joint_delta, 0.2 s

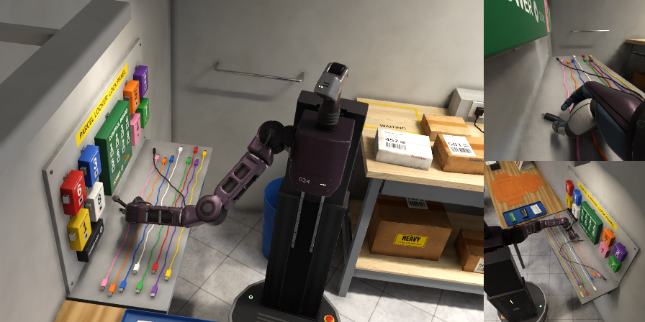R joints 49 20 96 61 -107 -65 139, 191 -646 879, -18 -64 -75, -97 23 3, 13, tips 12 22 104, 12 59 106, 5 36 62, -8 34 55, -18 32 50. Torso joints 742. Base. Camera 1429 54 2152, -79 -18 -59, -28 96 8

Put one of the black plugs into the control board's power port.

R484534502435502492536499t500499500i501500500m500500499r500500500l500500500 B500500500
